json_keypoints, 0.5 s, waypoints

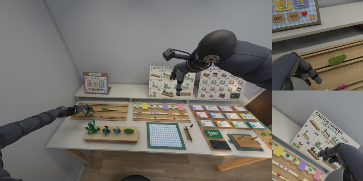R 486 -149 467, 0 0 -100, 100 0 0, 96, tips 15 -12 123, 21 106 124, 4 106 125, -13 107 122, -28 104 102. L 556 414 72, 2 -52 -85, -100 -7 2, 6, tips 15 -32 124, 16 -62 125, 6 -44 74, -10 -40 66, -21 -39 60. Base. Head 5 41. Camera 134 7 728, 75 6 -66, 8 -100 0
{"right": {"points": [486.6, -149.1, 587.2, 428.5, -149.1, 467.2, 544.5, -149.1, 467.2], "thumb": [14.9, -12.0, 123.1], "index": [21.1, 105.6, 124.2], "middle": [3.9, 106.3, 125.3], "ring": [-12.5, 106.7, 121.6], "little": [-28.1, 104.4, 102.2]}, "left": {"points": [553.7, 476.4, 174.1, 542.9, 412.9, 72.0, 568.8, 414.8, 71.4], "thumb": [15.3, -31.7, 124.3], "index": [15.8, -61.7, 125.4], "middle": [6.1, -43.7, 74.1], "ring": [-9.7, -39.9, 65.9], "little": [-21.0, -38.8, 59.7]}, "base": [0.0, 0.0, 0.000], "head": [0.080, 0.719]}

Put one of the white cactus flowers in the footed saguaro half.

{"right": {"points": [486.7, -149.3, 587.3, 428.6, -149.3, 467.4, 544.6, -149.2, 467.3]}, "left": {"points": [556.4, 478.3, 127.9, 546.1, 414.2, 26.2, 571.7, 416.4, 25.5], "thumb": [15.2, -31.6, 124.3], "index": [15.9, -60.8, 125.4], "middle": [6.6, -43.7, 73.7], "ring": [-9.8, -39.9, 65.7], "little": [-20.8, -38.7, 59.7]}, "base": [0.2, 0.0, 0.000], "head": [0.082, 0.721]}
